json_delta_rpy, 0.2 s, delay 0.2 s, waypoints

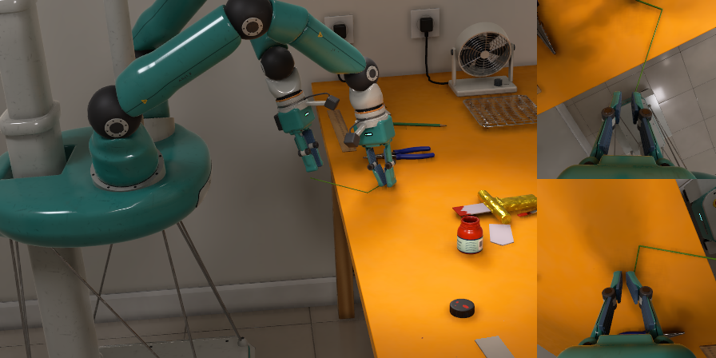R 604 -159 14, 17 -12 -98, -82 53 -21, 13. L 457 -79 33, 27 -14 -95, -47 -88 0, 16. Camera 368 -1913 766, -1 92 -38, 100 -2 -7

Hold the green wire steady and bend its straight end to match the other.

{"right": {"position": {"x": -5.0, "y": 17.8, "z": 4.5}, "rotation": {"roll": 0.6, "pitch": 0.1, "yaw": 4.7}, "grip": 0.15}, "left": {"position": {"x": 0.8, "y": 0.1, "z": 0.2}, "rotation": {"roll": -0.1, "pitch": 0.0, "yaw": 0.5}}}
